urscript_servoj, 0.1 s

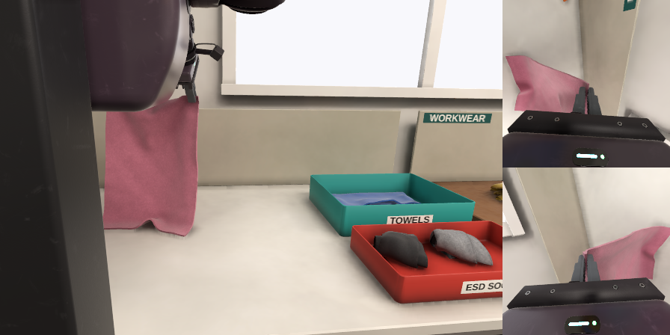R joints 122 29 -115 118 -73 -20 97, 537 -119 1175, 64 -11 -76, -75 14 -64, 4. L joints 105 41 -99 114 -67 -26 60, 568 100 1176, 64 -11 -76, 75 -14 65, 4. Torso joints 860. Base. Camera -374 -174 1210, 96 -12 -25, -12 -99 2
servoj([2.1235, 0.5002, -2.0134, 2.0610, -1.2800, -0.3511, 1.6949]) # right
rq_move(245) # right
servoj([1.8329, 0.7118, -1.7253, 1.9919, -1.1745, -0.4507, 1.0478]) # left
rq_move(245) # left
set_torso([0.860])
set_base([0.000, 0.000, 0.0000])

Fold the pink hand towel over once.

servoj([2.1533, 0.5490, -2.0263, 2.0449, -1.2116, -0.4313, 1.5514]) # right
rq_move(255) # right
servoj([1.8665, 0.6861, -1.7218, 1.9930, -1.1998, -0.5294, 1.1400]) # left
rq_move(255) # left
set_torso([0.861])
